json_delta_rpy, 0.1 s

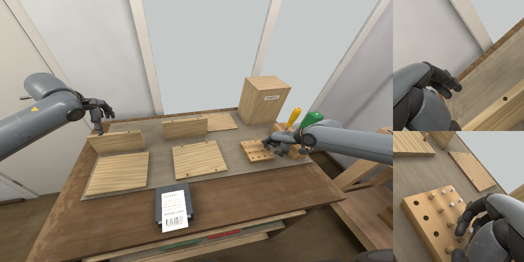R 500 -411 60, 0 0 -100, 89 46 0, 7, tips 17 30 107, 25 63 109, 6 44 75, -13 40 66. L 622 290 207, 0 0 -100, -100 5 0, 85, tips 17 4 124, 28 -97 125, 6 -98 124, -17 -97 121. Base. Head -8 43. Camera 132 -11 575, 73 -10 -68, -14 -99 0

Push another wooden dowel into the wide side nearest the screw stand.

{"right": {"position": {"x": -0.4, "y": -0.5, "z": -5.0}}}
